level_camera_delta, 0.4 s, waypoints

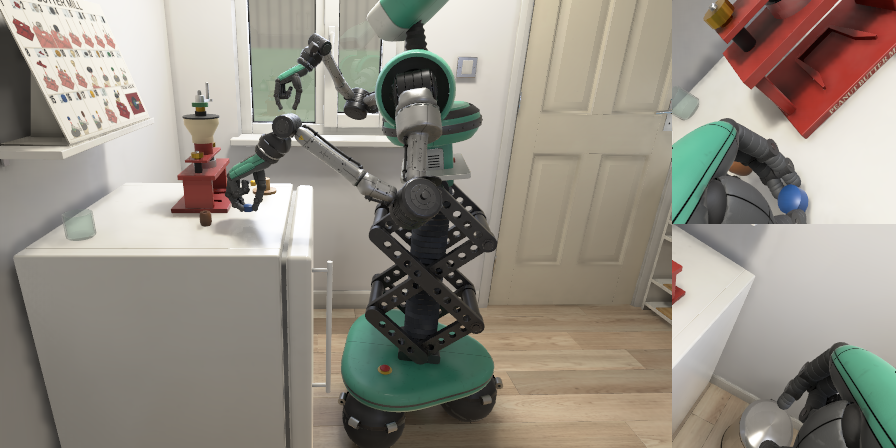R -157 148 1518, 0 99 -15, -100 -1 -4, 17, tips 15 24 124, 15 70 125, 7 43 74, -10 41 66, -21 39 60. L -205 334 1023, 0 100 0, 99 0 -15, 15, tips 15 -31 124, 24 -61 125, 6 -60 125, -10 -41 57, -21 -41 52. Base. Camera 1219, 1 35 94, 100 -2 0

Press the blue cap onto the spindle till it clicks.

R500500500500500500499t500500500i499500500m500500500r500500500l500500500 L460430490502500500486t502479493i498512496m500509496r500498499l501500500 B500500500
